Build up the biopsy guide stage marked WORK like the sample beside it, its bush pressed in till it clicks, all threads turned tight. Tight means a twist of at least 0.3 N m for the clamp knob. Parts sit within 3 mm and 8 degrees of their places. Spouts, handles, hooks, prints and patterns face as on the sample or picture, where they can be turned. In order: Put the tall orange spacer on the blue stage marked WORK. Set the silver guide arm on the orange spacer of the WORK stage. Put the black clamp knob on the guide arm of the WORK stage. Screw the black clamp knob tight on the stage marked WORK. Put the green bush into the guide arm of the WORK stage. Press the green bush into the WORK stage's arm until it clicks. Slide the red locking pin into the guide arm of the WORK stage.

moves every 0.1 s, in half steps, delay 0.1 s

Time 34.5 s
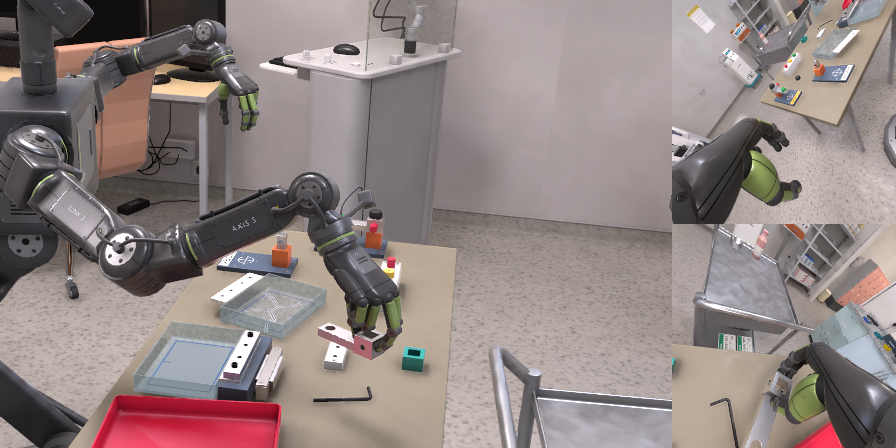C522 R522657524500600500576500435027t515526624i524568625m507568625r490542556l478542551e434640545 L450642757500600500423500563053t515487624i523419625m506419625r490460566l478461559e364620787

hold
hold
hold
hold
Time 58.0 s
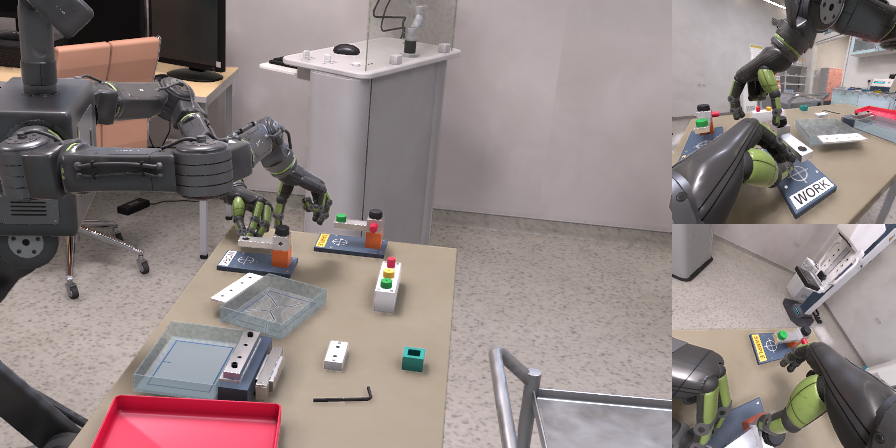C522 R494668667499600499583501556075t523498624i524588626m506588626r490540566l478539560e455614579 L466680669501564423412537530000t515459624i524450625m506450625r490459560l479460555e408634774

R506500469500486498500t493508500
R493500465500486498500t491502500
R477500473502486500500t492497500
R466500483500486502500t493492500
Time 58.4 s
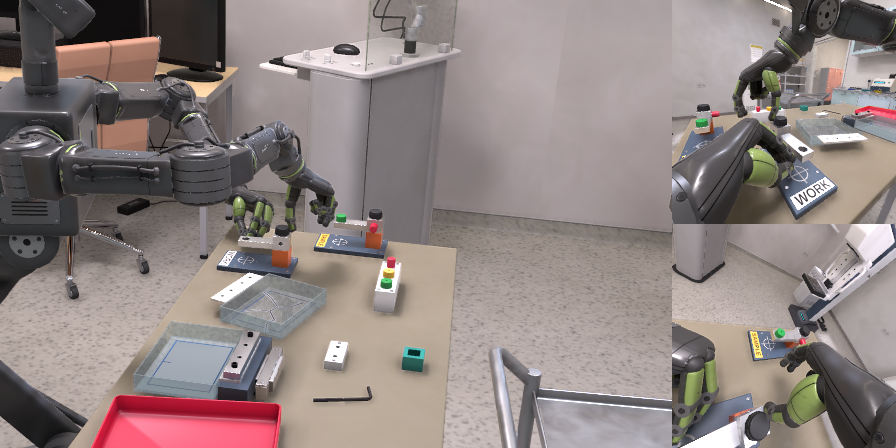C522 R496668662500600499578500563058t519515624i524588626m506588626r490540566l478539560e453615575 L466680669501564423412537530000t515459624i524450625m506450625r490459560l479460555e408633774

R460500497500486502500t496489500
R461498507500486500500t500487500
R471498508t505488500e500494502
Rt509491500
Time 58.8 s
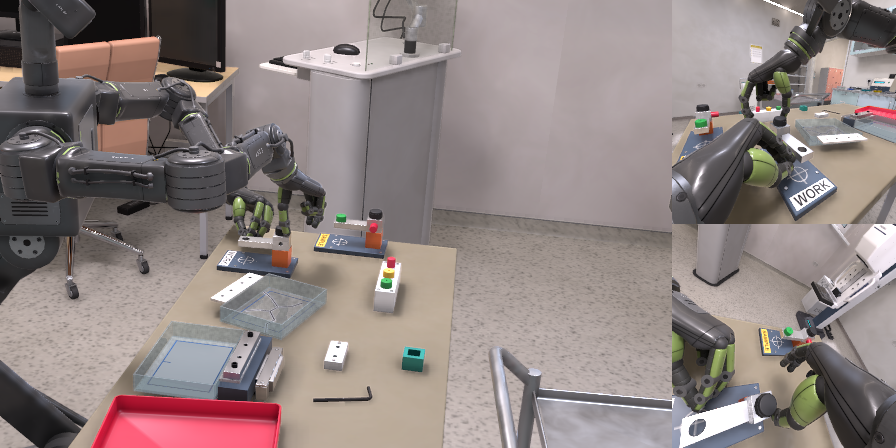C522 R491668660500600499571500571065t505509624i524588626m506588626r490540566l478539560e452615570 L466680669501564424412537530000t515459624i524450625m506450625r490459560l479460555e408633774

R491498505500500502500t511496500
Rt510499500
Rt508501500
Rt507503501
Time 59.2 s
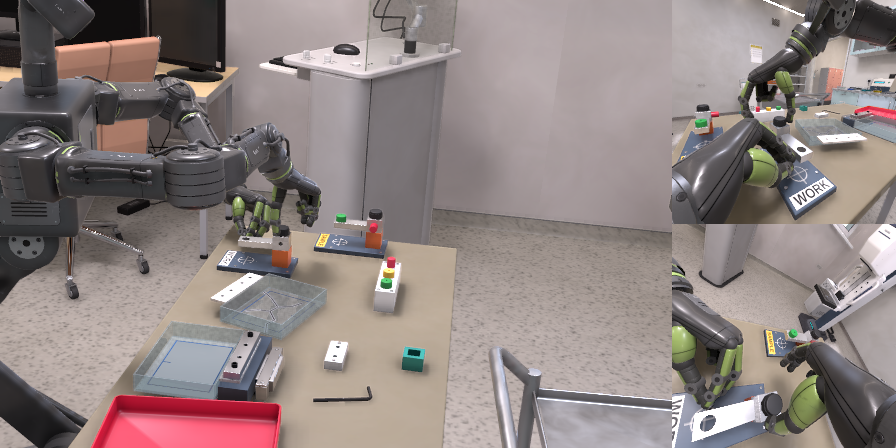C522 R489668661500600499570501572074t513500624i524588626m506588626r490540566l478539560e452614571 L466680669501564424412537530000t515459624i524450625m506450625r490459560l479460555e408633774

Rt505504501
R496498503t504505501 L498498500
R490498513t503506500 L500498502
R487498524502500500500t503507500 L499498504
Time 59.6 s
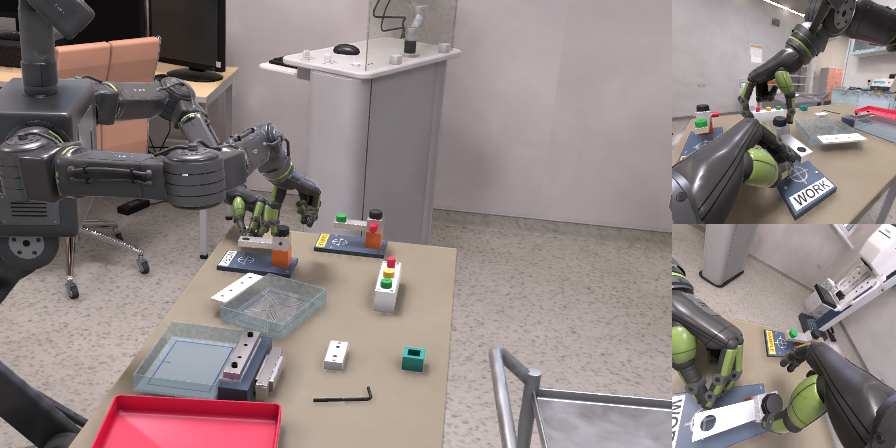C522 R489668661500600499570501572073t517500624i524588626m506588626r490540566l478539560e452614571 L466680669501564424412537530000t515459624i524450625m506450625r490459560l479460555e408634774

R496498534t502508500
R510498532t501509501
R523498521
R531498508t498509501
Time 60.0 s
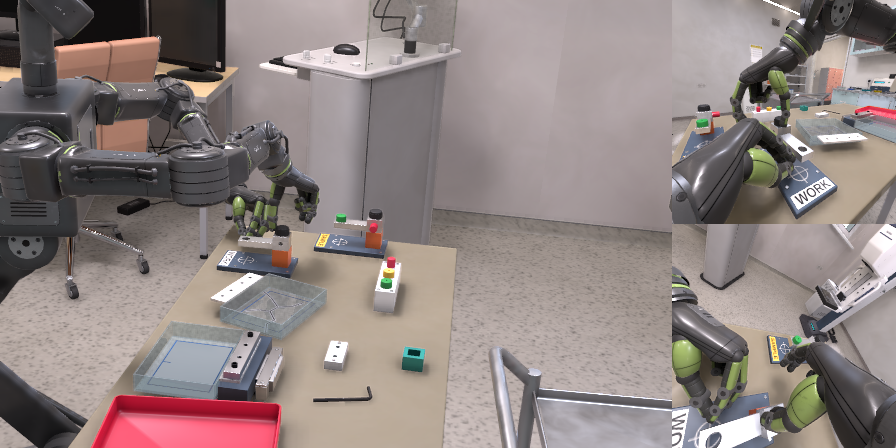C522 R488669667499600500569501572071t520502624i524588626m506588626r490540566l478539560e454615576 L466680670501564424412537530000t515459624i524450625m506450625r490459560l479460555e408634774

R529498492t496507500
R523498477t494503500
R512498469t496497500
R499498466t497494500
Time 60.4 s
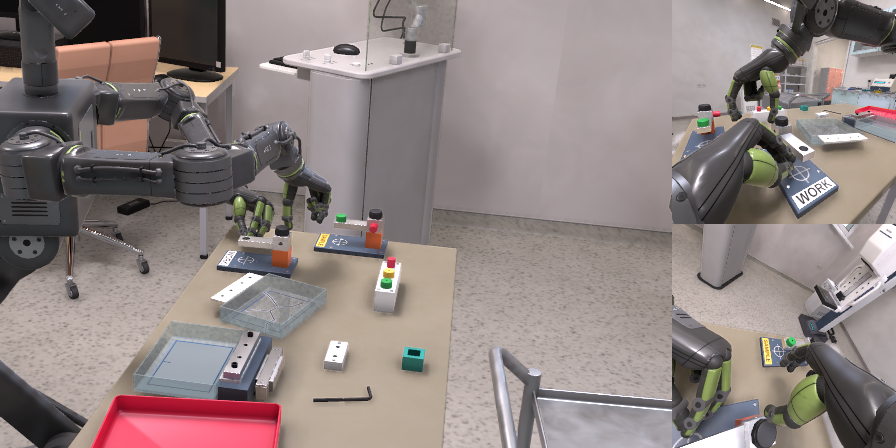C522 R495669667499600500570501572061t518512625i524588626m506588626r490540566l478539560e454616577 L466680670501564423412537530000t515459624i524450625m506450625r490459560l479460555e408634774

R484498470t498492500
R471498476t499489499
R463498491t501488499e494490485
R461498505t503487499
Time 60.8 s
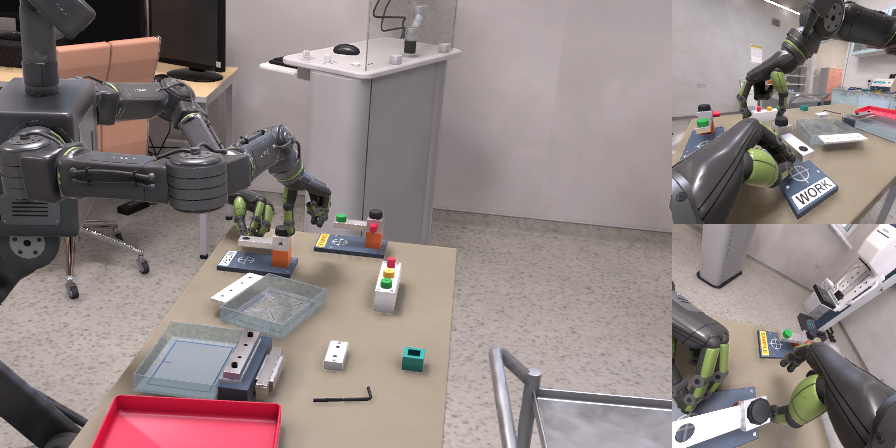C522 R493669661500600500570500572060t511513625i524588626m506588626r490540566l478539560e452616571 L466680670501564423412537530000t515459624i524450625m506450625r490459560l479460555e408634774

R465498520t507486500
R472498531t512486500
R485498538t516488501
R495498540t521491501
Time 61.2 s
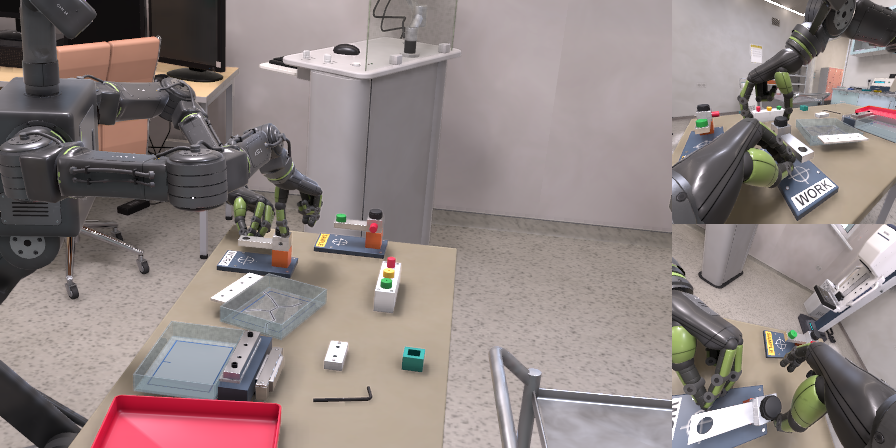C522 R490669662500600499569500572068t500505623i524588626m506588626r490540566l478539560e452614572 L467681669501564424412537530000t515459624i524450625m506450625r490459560l479460555e408634774

R504496533t525497502
R513496526t529503502
R516496514t532507502
R516496504t533512502
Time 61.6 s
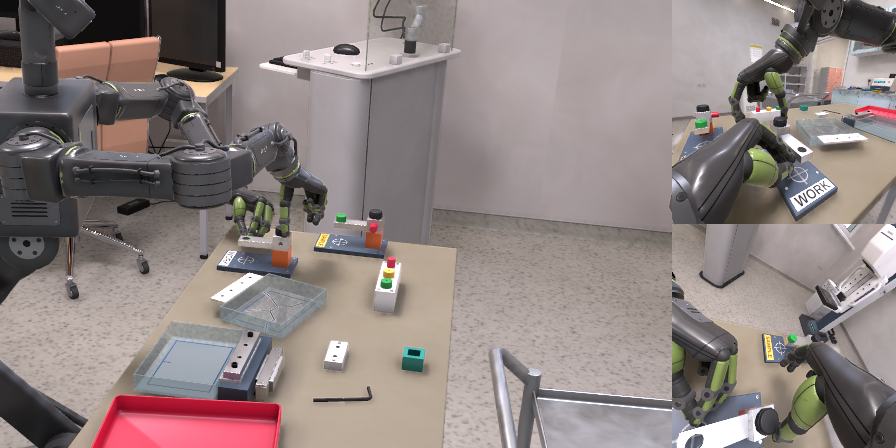C522 R493669665500600499569501573081t501492621i524588626m506588626r490540566l478539560e454615576 L466680669501565424412537530000t515459624i523450625m506450625r490459560l479460555e408634774

R509496495t529516501
R497496490t524519500
R481496489t519521499
R471496494t514518498
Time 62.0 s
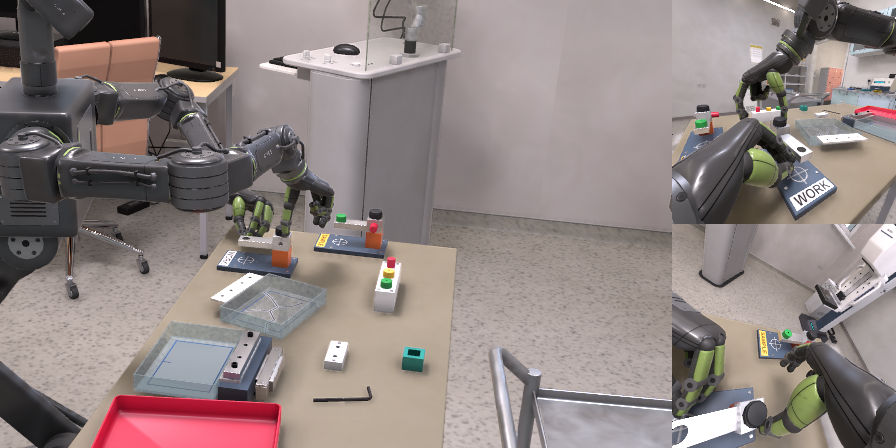C522 R495669661499600499569501573077t519496624i524588626m506588626r490540566l478539560e453616573 L466680669501565424412537530000t515459624i524450625m506450625r490459560l479460555e407634774

R463496505t512515498e497492494
R459496517t511511499e500488502
R467496520t513507500
R475494519t516504500
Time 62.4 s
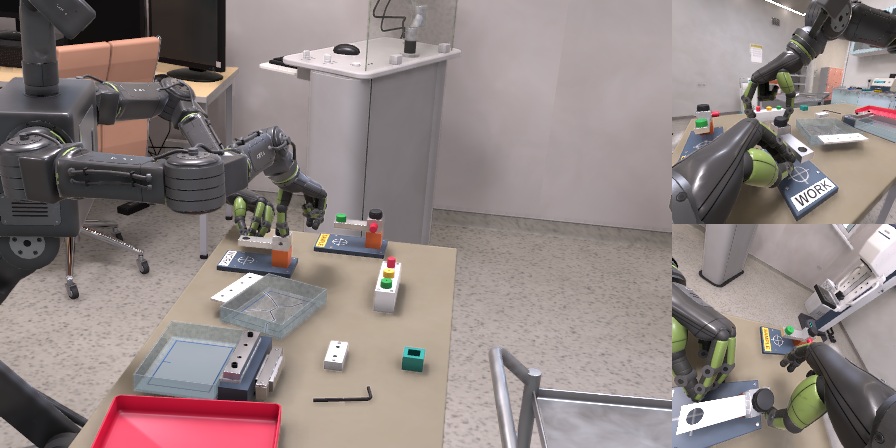C522 R491669659500600499569501572063t515510623i524588626m506588626r490540566l478539560e452615570 L467680669501565424412537530000t515459624i524450625m506450625r490459560l479460555e408634774

Rt518502501
Rt520500500
Rt521499500
Rt522498500
Rt522497500 L496496503
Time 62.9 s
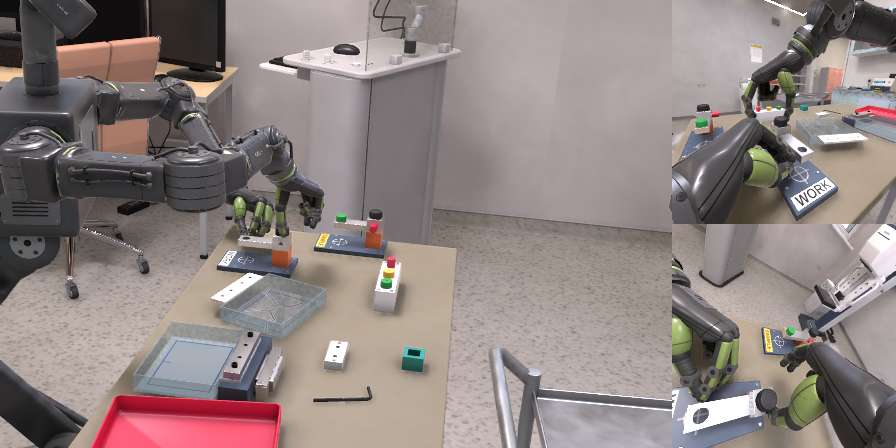C522 R491669659500600499569500572062t512511624i524588626m506588626r490540566l478539560e452614569 L467680669501565424412537530000t515459624i524450625m506450625r490459560l479460555e408634774

R482498516t523497500 L493496505
Rt524496499
Rt524496499
Rt524495499
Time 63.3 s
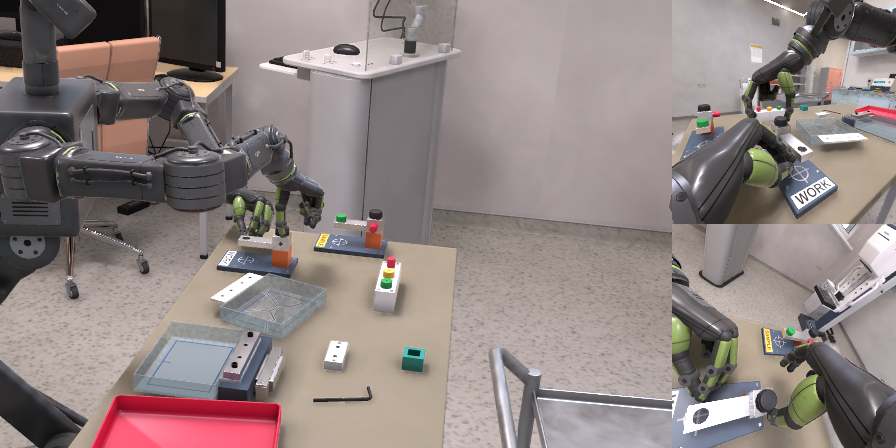C522 R491668659500600499569500572064t512509625i524588626m506588626r490540566l478539560e452614569 L466680670501565424412537530000t515459624i524450625m506450625r490459560l479460555e407634775

Rt524495498
R476498511t510498500i500491500m500490500 L496496501
R467498502t504498500i500489500m500488500
R461498491t503498500i500489500m500488499
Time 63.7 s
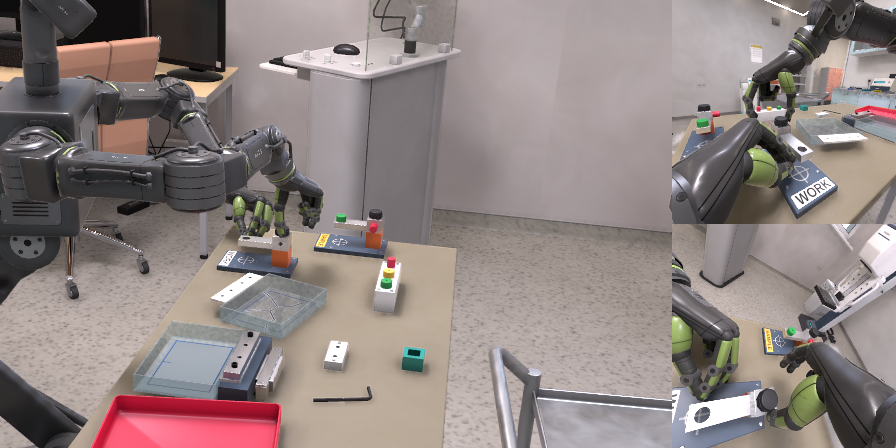C522 R490669659500600499569500573058t511510624i524584626m506583626r490540566l478539560e451614569 L466680670501565424412537530000t515459624i524450625m506450625r490459560l479460555e407634775

R462498483500500502500t505501500i500502500m500501499
R478498481t501513499i500499500m500499499r500500498l501500499
R491500489t500521498i499495499m500496499r500500497l501500497
Rt500505500i500495500m500496500r501500500l501500500
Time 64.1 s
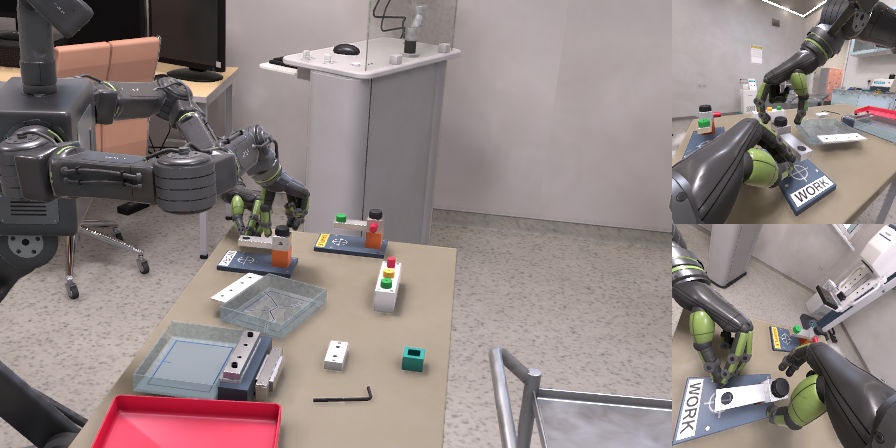C522 R483668657499600500569501573048t516515624i524579626m506578625r490540565l479539559e450614565 L465680670501564423412538530000t515459624i524450625m506450625r490459560l479460555e407634775

Rt499500501i500499500m500500501r500500501l500500501
Rt500506500i500495500m500496500r500501500l500501500
R496496499t500503500i500495500m500496500r500500501l500500501
Rt500504500m500495500
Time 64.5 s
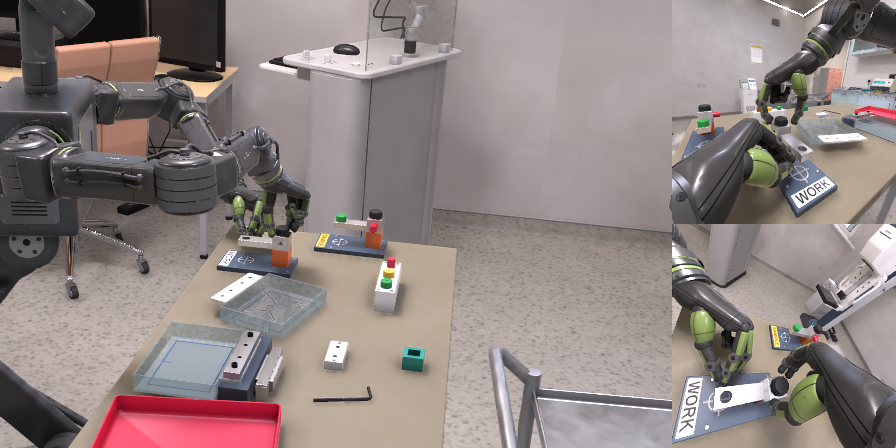C522 R483669656499600499569501573035t515524624i523573625m506573625r490541565l479539559e450614565 L466680670501564423412537530000t515459624i524450625m506450625r490459560l479460555e407634775

Rt500502500i500495500m500496500
Ri500495500m500496500
Rt500503500i500495500m500495500
Rt500503500i501500500m500495500
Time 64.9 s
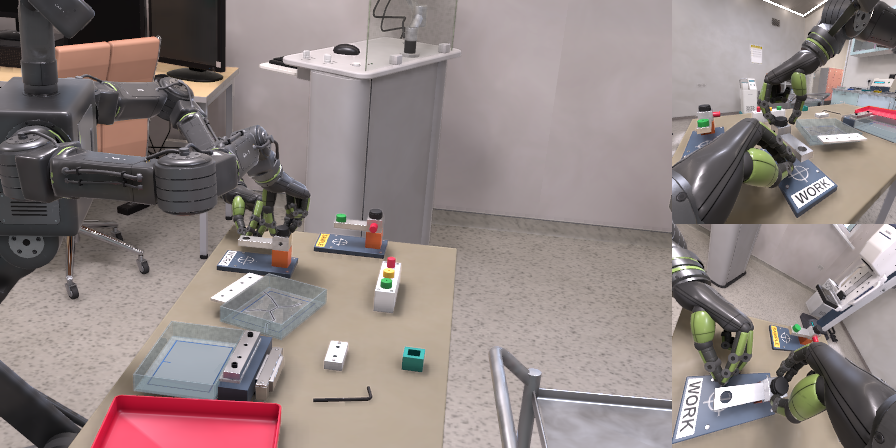C522 R483668656499600500569501573027t515526624i523568626m506568625r490540566l479539560e450614565 L466680670501564424412537530000t515459624i524450625m506450625r490459560l479460555e407634775

Ri500501500m500501500
Rt500499500i500498499m500499499
Rt500508498i499493499m500494498r500500499l500500499
Rt501518494i499488497m500489496r500500497l500500497
Rt502525491i498485496m499486495l501500497
Rr500500497
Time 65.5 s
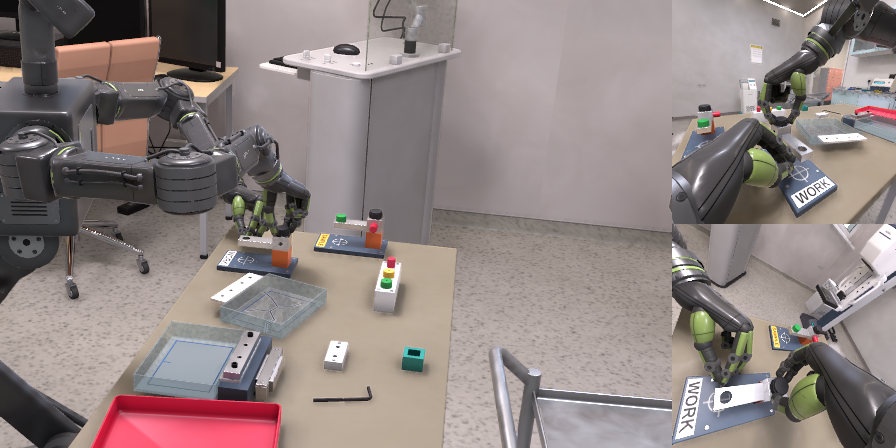C522 R484668656499600500569501573022t515529624i524567626m506566625r490540565l479539559e450614565 L466680670501564423412537530000t515459624i524450625m506450625r490459560l479460555e407634775

R496498497500510500500t502518495i498488497m500490497r500500497l501501497
R498498498500536500500t502515496i498489497m500491497
R498498498500556500500t503518494i498488496m500489496r500500497
R498500498500566500500t504521493i498487496m499488495r499500497l500500498
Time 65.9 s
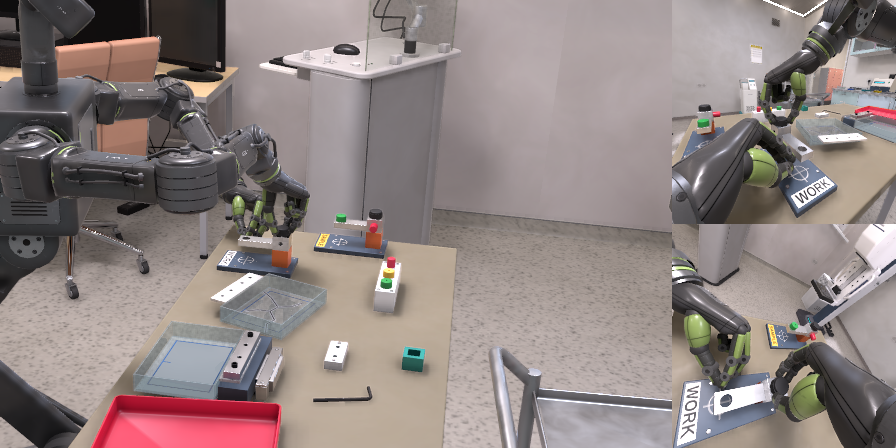C522 R483668656499600500576501565021t514530624i524566626m506566625r491540561l479540555e450614566 L466680670501564424412537530000t515459624i524450625m506450625r490459560l479460555e407634775

R498500498500568500500t507524492i498487496m499486495l500500498e516488549
R499498496498568500500t510523492m499486494r500501497l500500498
R499498496498558500500t512523492m499485494r500501498l500501498
R499500496500532500500t513523492
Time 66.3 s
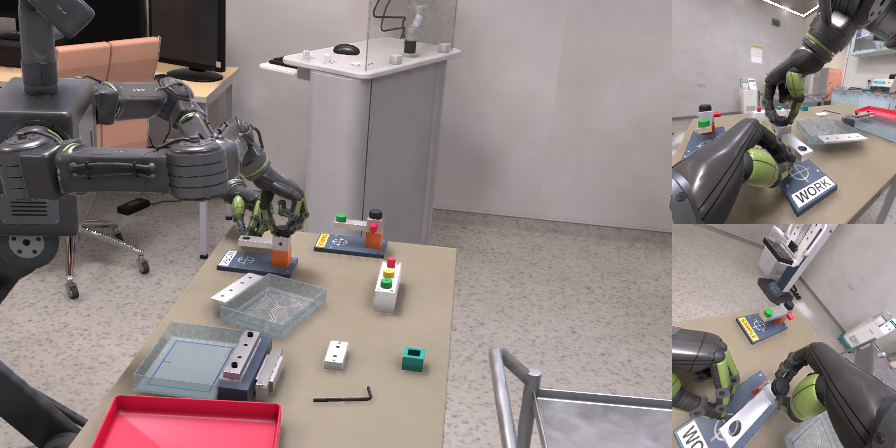C522 R483668657499600500598501522019t509531623i525564625m506567626r490540558l479540553e453612575 L466680670501564423412537530000t515459624i524450625m506450625r490459560l479460555e407634775

hold
Rt515524491r500501499l500501499
hold
Rt510515496i498493498m500491497
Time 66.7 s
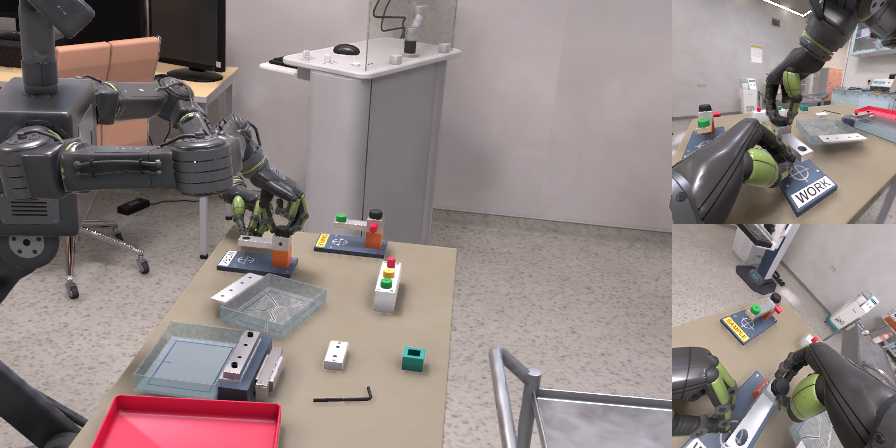C522 R483668657499600500600501509019t508531623i525564625m506567626r490541557l478541551e454612578 L466680670501564423412537530000t515459624i524450625m506450625r490459560l479460555e407634774

Rt501502500i500499500m500498500r500499501l500499501
Rt500498500i500502500m500502500
Rt500496500i500504500m499503500
Rt502492500i500508499m499507499r500500501l501500501
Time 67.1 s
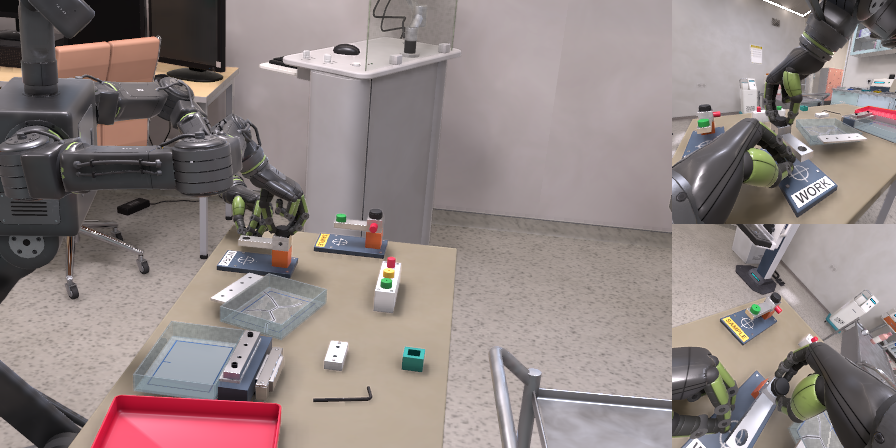C522 R483668657499600500600501508023t508529623i525565625m507569626r490541557l478541552e454612578 L466680670501564423412537530000t515459624i524450625m506450625r490459560l479460555e407634774

R499498496t505490501i499509500m500507500r500500503l500500502
Rt505493501m500503500l501499505
Rt504497501i499502501r499501505l500499504
Rt503500500r500500505 L498498498
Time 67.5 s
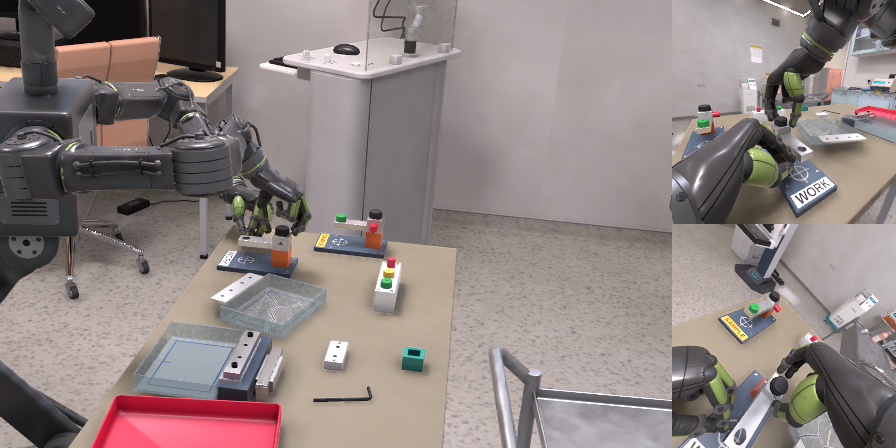C522 R483669656499600500600501508040t513520624i524575625m506575626r490541560l479540555e454612578 L466680670501564424412537530000t515459624i524450625m506450625r490459560l479460555e407634774

Rt502500500r500499504l500500502 L499498496
R498498500500490498500r500499503 L499500494
R498498500500468498500l500500502
R498498498500448500500e487502458
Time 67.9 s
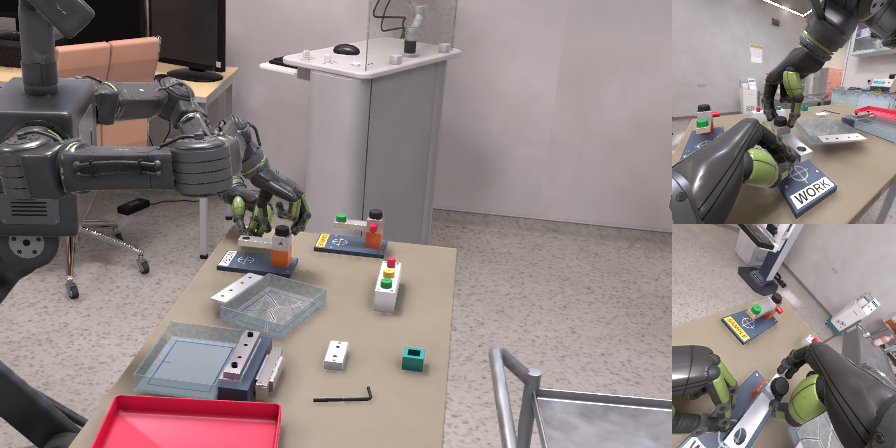C522 R483668657499600500599501514039t515520624i524574626m506574626r490540565l478539558e454612578 L466680670501564423412537530000t515459624i524450625m506450625r490459560l479460555e408634774

R499496496500432500500l501500501
R499496496500426498500l501500501
R499498496502432498500
R500498498502448498500
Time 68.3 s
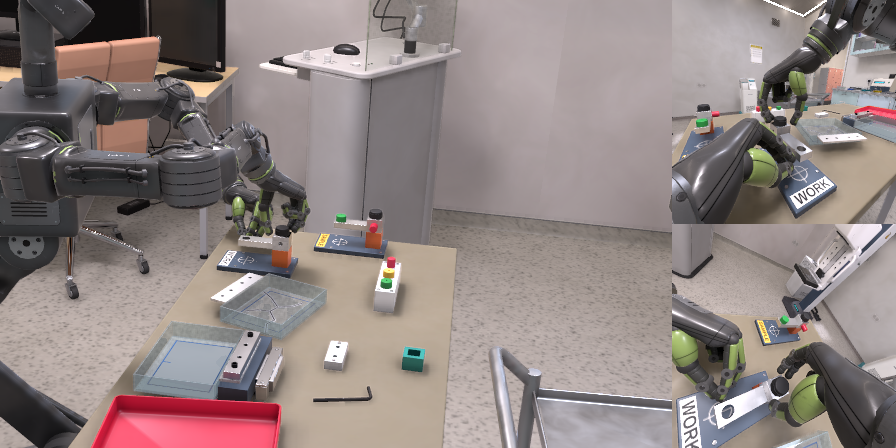C522 R483668657500600499581501559039t515520624i524574626m506574626r490540566l479539559e451613568 L466680670501564424412537530000t515459624i524450625m506450625r490459560l479460555e408634774

R500496498500474500500
R498498498500492500500
R498498500
hold
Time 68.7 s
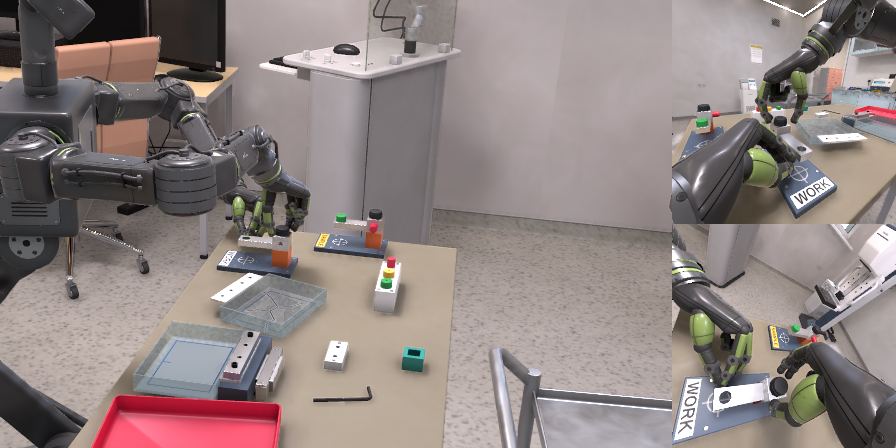C522 R484668656500600500569500572039t515520624i524574626m506574626r490540566l479539559e449615565 L466680670501564423412537530000t515459624i524450625m506450625r490459560l479460555e408634774

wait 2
R496500497 L499498496
L501498496
L501498496
hold
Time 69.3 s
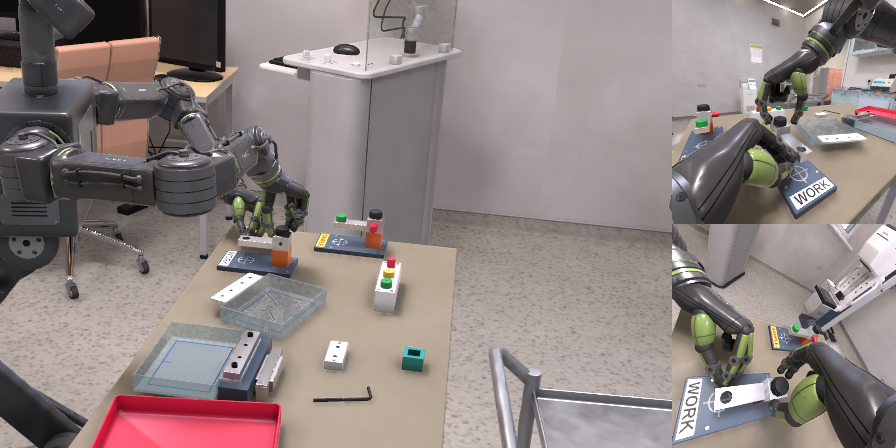C522 R483669656500600500569500572039t515520624i524574626m506574626r490540566l479539559e449615564 L466680669501564423412537530000t515459624i524451625m506450625r490459560l479460555e408634774

hold
Rt500504500i500493499m500494499
hold
Ri500494500m500494500
Rt500504500i500496500m500496500
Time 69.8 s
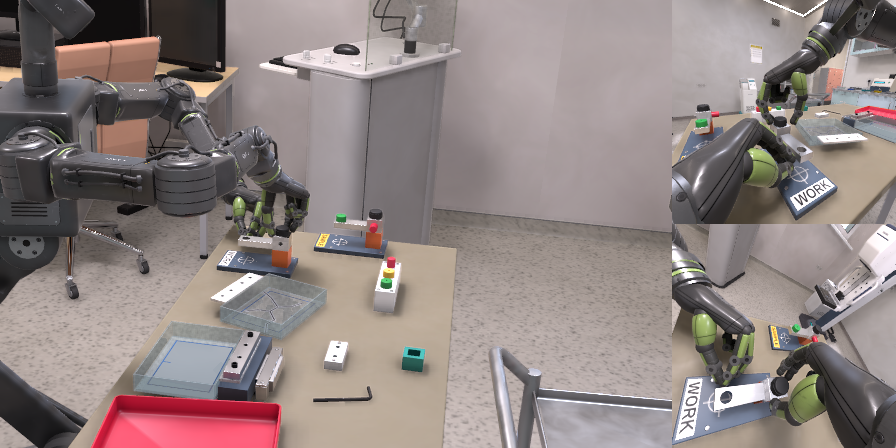C522 R483669656500600500569500572032t515523624i524569625m506570625r490540566l479539559e449615564 L466680669501564423412537530000t515459624i523451625m506450625r490459560l479460555e408634774

Ri500495500m500498500
Rt500504500i500499500m500501500
Rt500504500
Rt500504500
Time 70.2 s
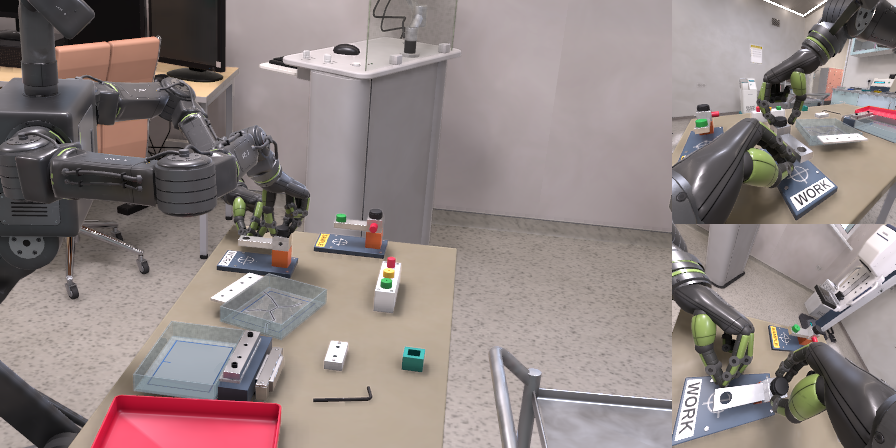C522 R484668656500600500569500572025t515527624i524566626m506568625r490540566l479539559e449615565 L466680669501564423412537530000t515459624i523451625m506450625r490459560l479460555e408634774

Rt500504500
Rt500504499i499495499m500497499
Rt501510497i499492498m500493498r500500497l500500498
Rt501512497i499491498 Lt500497499i500501500
R498498498500508500500t501514495i499490497m500492497r500500497l501500497e501492504
R498498498500530500500t501517495i498490497m500492497r500500497e504486513
R496498497500550500500t502518494i498490497r500500497l501501498
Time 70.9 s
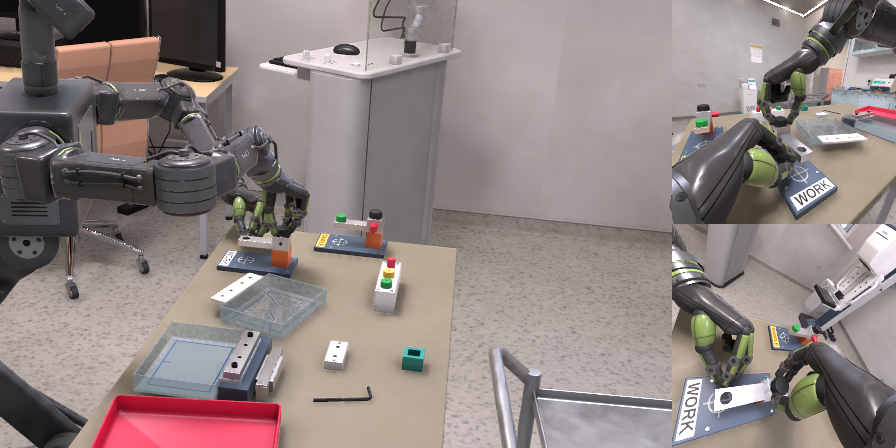C522 R483669656500600500571500571021t515530624i524565625m506567625r490540563l479539557e449614565 L466680669501564423412537530000t515459624i524451625m506450625r490459560l479460555e408634774

R498498498500560500500i498490497m499491497r500500497l500500498
R498498498500562500500t506520493i498489497m499488496r500500497l500500498
R499498496500562500500t509523492i497488496m499486495l500500498
R501498494498564500500t512525491i497488496m499485494r500501497l500501498e515488552 Lt501496499
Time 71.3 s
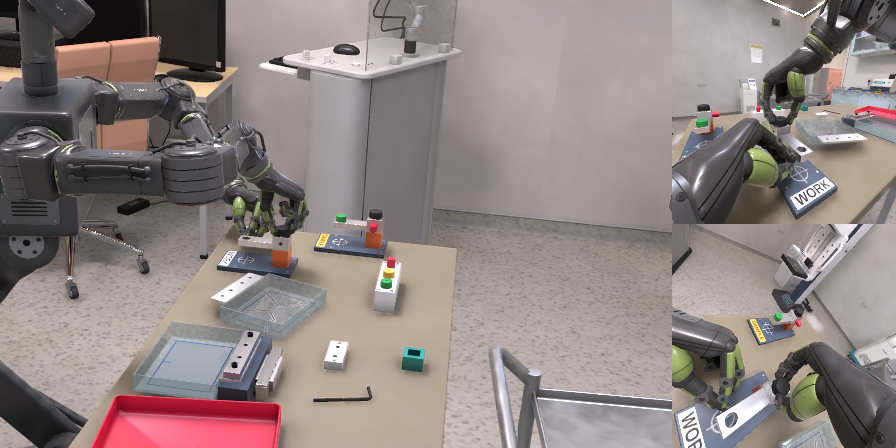C522 R483669657500600500593500538020t509531623i525563625m506569625r490540560l479540554e452613571 L466680669501564423412537530000t515459624i524451625m506450625r490459560l479460555e408634774

R501498494498564502500t514524491m499484494l500501498
R501498492498558502500t518524491l500501498
R499498490500536500500t521524491r500501499
hold
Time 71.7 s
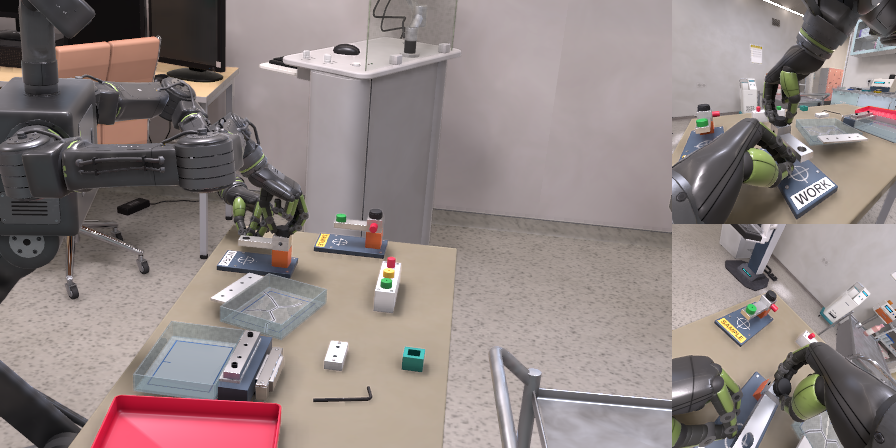C522 R483668658500600500600500496017t503533622i525561625m508568625r490541557l478541552e455611582 L466680670501564423412537530000t515459624i524451625m506450625r490459560l479460555e409634774

Rt524524491m497483493r499502499l500501499
hold
Rt515516496i497493498m498488496r500501500
Rt504504499i499498499m500497499r501499500l500499500
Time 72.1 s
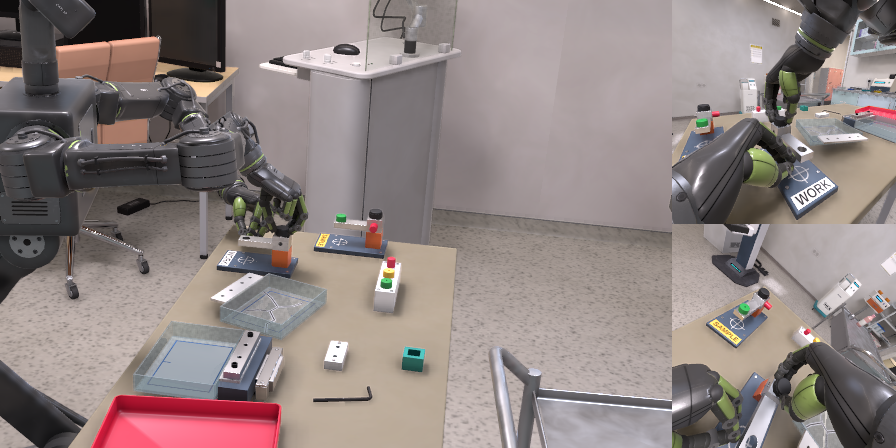C522 R483668658500600500600500492016t503533622i525561625m507569625r490542556l478542551e455611583 L466680670501564423412537530000t515459624i524451625m506450625r490459560l479460555e409633774

Rt500498500i500501500m501501500
Rt501496500i500504500m501503500r500499500l500499501
Rt503491501i500508500m500506500r500499501
Rt508487502i499512500m499509499r500498503l501499503
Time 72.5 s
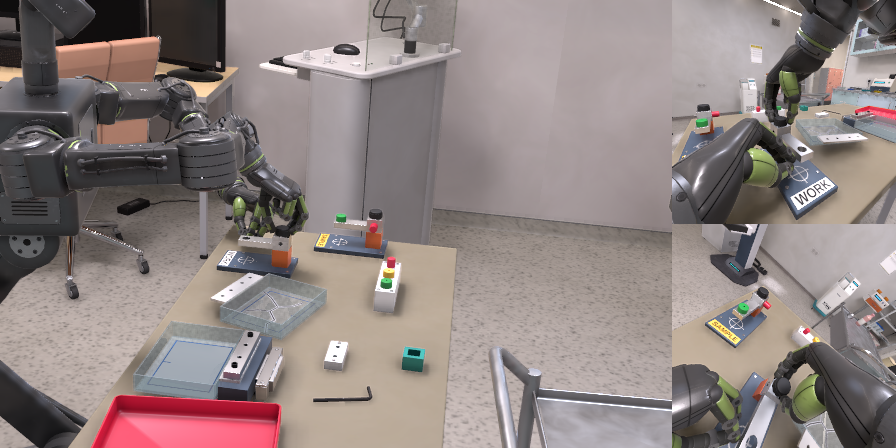C522 R483668657500600500600500491022t502531622i526564625m508571626r491541556l478541551e455611583 L466680669501564423412537530000t515459624i524451625m506450625r490459560l479460555e409633774

R499500494t509491502i498512500m498504500r500499506
Rt508495502i498506501m499499500r500500504l501499506
Rt506499501i499500500m499496500r500500503
R498498500500498500500r499501504l500500502 Lt500497499
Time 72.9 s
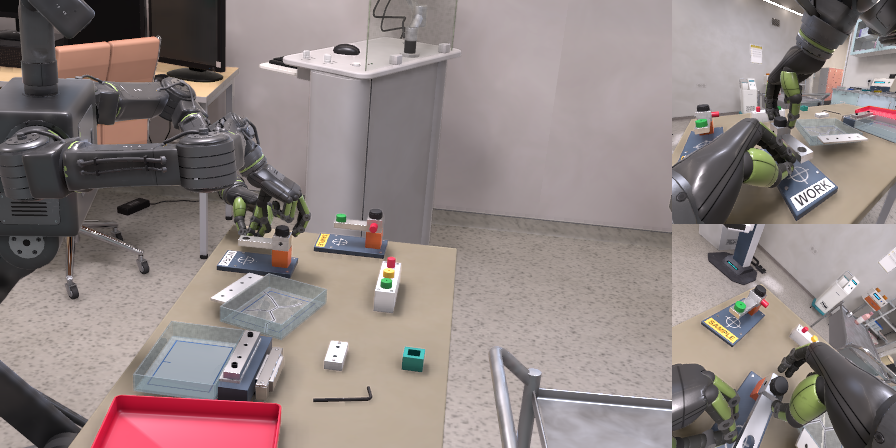C522 R483669656500600500599500490041t512520624i524576625m507576625r491540561l479540556e455611583 L466680669501564424412537530000t515459624i524451625m506450625r490459560l479460555e408634774

R498496498500490500500i500498500l500500502
R498496498500470500500t501500500
R496498497500444500500r500500502e488500452
R497498496500418500500l500500501
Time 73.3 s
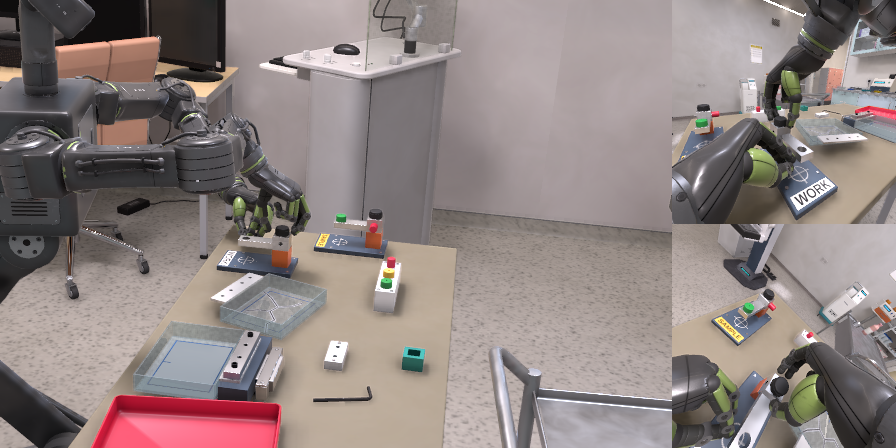C522 R483668657500600499600500505039t514520624i524574625m506574625r490541565l478540559e454611580 L466680669501564423412537530000t515459624i524451625m506450625r490459560l479460555e408634774

R499498496500404500500
R499498496502408500500e478514437
R501496496502426498500 Lt501496499
R500494498502460498500
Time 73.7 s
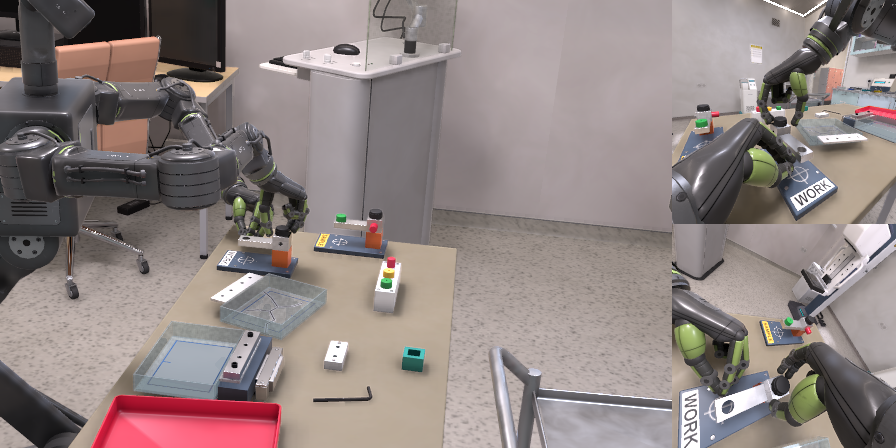C522 R483669656500600499576501565039t515520624i524574625m506574625r490540566l478540559e450613567 L466680669501564424412537530000t515459624i524451625m506450625r490459560l479460555e408634774

hold
R498498500502498500500
Lt500497499
hold
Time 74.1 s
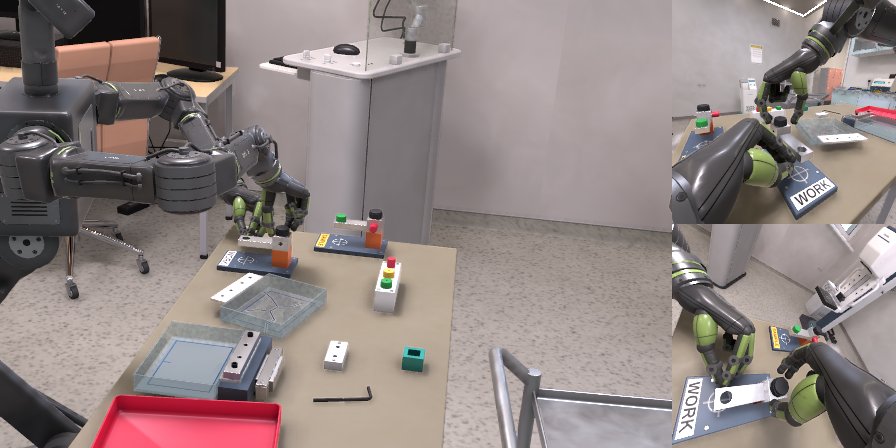C522 R483668657500600500568500573039t515520624i524574625m506574625r490540566l478540559e449614565 L466680669501564423412537530000t515459624i524451625m506450625r490459560l479460555e408634774

Rt500505500i500495500m500495500
hold
Ri500494500m500495500
Rt500504500i500494500m500495500
Rt500504500i500495500m500495500
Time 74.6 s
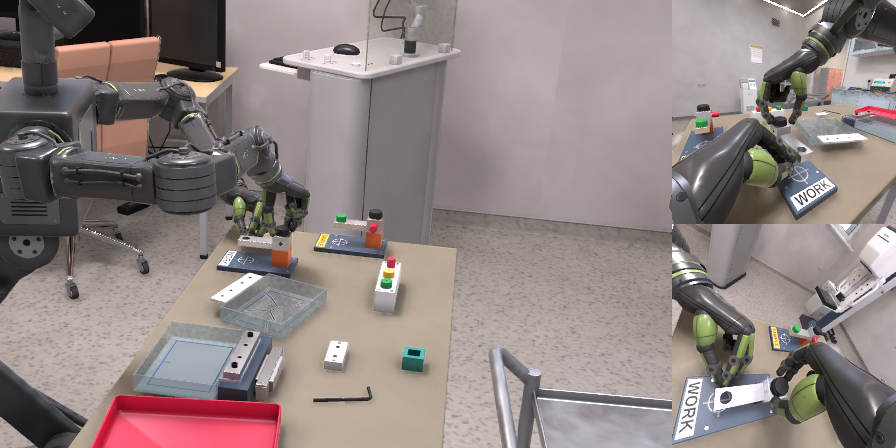C522 R483668657500600500568500573029t515524624i524569626m506569625r490540566l478540559e449614564 L466680669501564423412537530000t515459624i524451625m506450625r490459560l479460555e408634774

Rt500504500i500494500m500495500
Rt500504500i500499500m500501500 Lt501496499
Rt501506498i499495498m500496498
Rt502517495i498490497m499491496r500500497l501500498
Rt503525491i498486495m499486494
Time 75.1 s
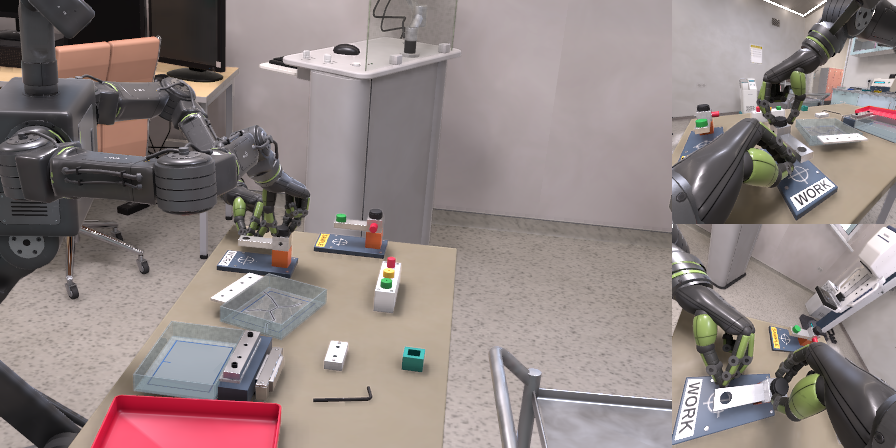C522 R483668657500600500568500573022t515528624i524565626m506567625r490540566l478540559e449614564 L466680669501564423412537530000t515459624i524451625m506450625r490459560l479460555e408634774

R497498496500508500500t502519494i498489497m500489496r500500497l501501497
R497498496500530500500r500500497
R496498497500550500500t502520493i498488496m500488495r500500497l501500498 Lt500497499
R498498498500560500500t504523492i498487496m499486495r500500497l500500498e513486538
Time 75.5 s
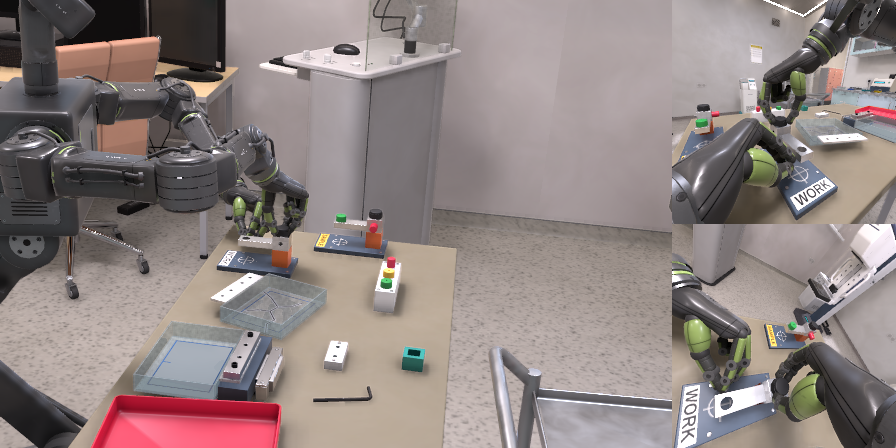C522 R483668657500600500578500563020t513530624i524564625m507567625r490540562l479540556e450614565 L466680669501564423412537530000t515459624i524451625m506450625r490459560l479460555e408634774

R499498496498564500500t507525490i498486495m498483493r500500497l500500498
R499498494498564500500t509526491l500500498 Lt501496499
R499498494500564500500t512525491r500501497l500501498
R499498492500564500500t514525491m499481492l500501498
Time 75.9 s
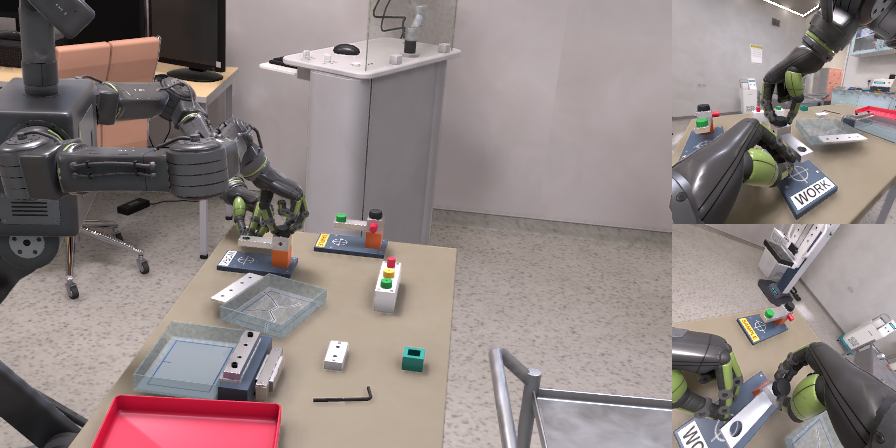C522 R483668658500600500597500524018t506532623i525561625m506568626r490540559l479540553e453612574 L466680670501564423412537530000t515459624i524451625m506450625r490459560l479460555e408634774

R499498490498558500500t517525491l500501498e511492552
R499500490498536502500t520524491r500501499e506490531
Rt523525491i497492497m499480491
R498498486498508500500t525525490r500501499
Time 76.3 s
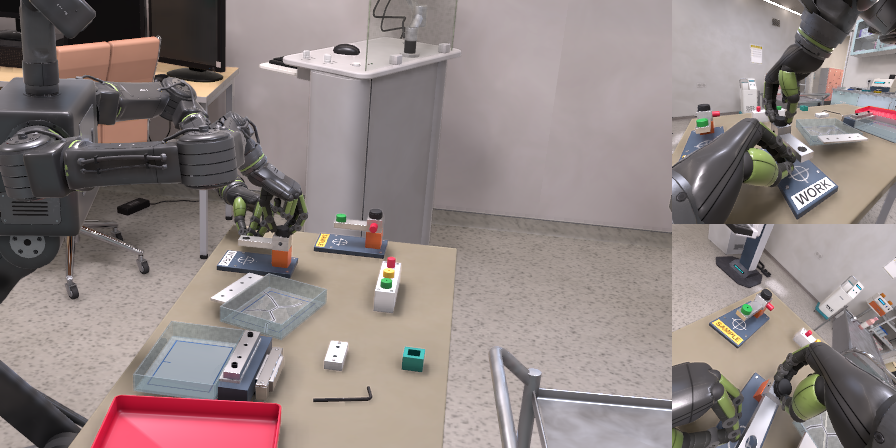C522 R483668658500600500600500494015t502533622i525558624m507568626r490542557l478542551e455610583 L466680670501564423412537530000t515459624i524450625m506450625r490459560l479460555e409633774

hold
Rt526525490m498479491r499501499
Rt515517495i498495498m498486494r500501500
Rt504504500i499499500m499496499r500500501
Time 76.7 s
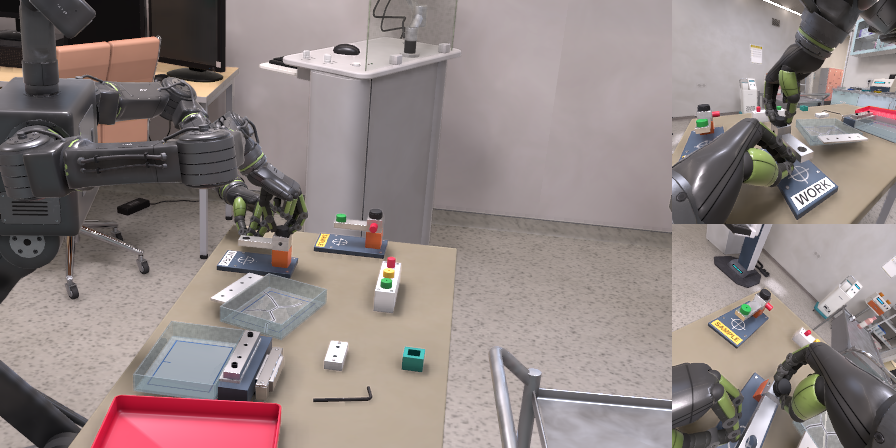C522 R483668658500600500600500493015t503533622i525558624m508569626r490542556l478542551e455610583 L466680670501564423412537530000t515459624i524451625m506450625r490459560l479460555e409633774

Rt500498500i500501500m500501500r500499500
Rt501496500i500503500m500503500
Rt503491501i500508500m499505500r500499501l500500501
Rt508487502i499514501m499507499r500498503l500499504
Rt509491502i498515501m498506499r500499506l500499503
